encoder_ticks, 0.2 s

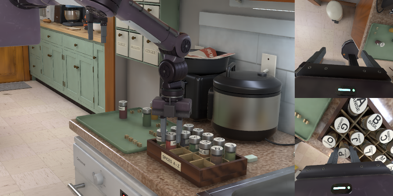R joints 92 82 -121 95 -61 -2 60, 382 -480 80, 0 0 -100, 67 -74 0, 33. L joints 124 41 -127 98 -74 23 142, 510 241 292, 0 0 -100, 0 -100 0, 110. Torso joints 931. Base. Camera -370 -1468 527, 54 80 -25, 83 -55 1
3098,2976,669,3124,1354,2024,2731,33,3461,2512,609,3158,1206,2312,3662,110,931,0,0,2048

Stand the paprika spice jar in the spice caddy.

3095,2974,668,3120,1358,2025,2730,22,3460,2512,609,3157,1206,2312,3662,110,931,0,0,2048
